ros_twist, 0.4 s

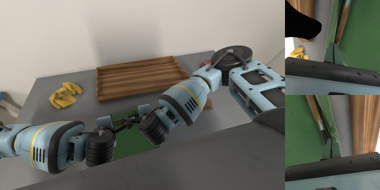R 411 -79 32, 68 1 -73, 73 0 68, 2. L 395 72 37, 69 -1 -73, -73 0 -69, 2. Base. Head -14 52. Camera 159 -19 500, 60 -15 -78, -25 -97 0

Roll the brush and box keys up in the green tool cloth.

right_twist: {linear: {x: -0.005, y: 0.000, z: -0.004}, angular: {x: 0.00, y: -0.04, z: 0.00}}
right_gripper: {position: 0.003}
left_twist: {linear: {x: -0.005, y: 0.001, z: -0.004}, angular: {x: 0.00, y: -0.05, z: 0.00}}
left_gripper: {position: 0.003}
cmd_vel: {linear: {x: 0.000, y: 0.000}, angular: {z: 0.000}}
head: {pan: 0.00, tilt: 0.00}
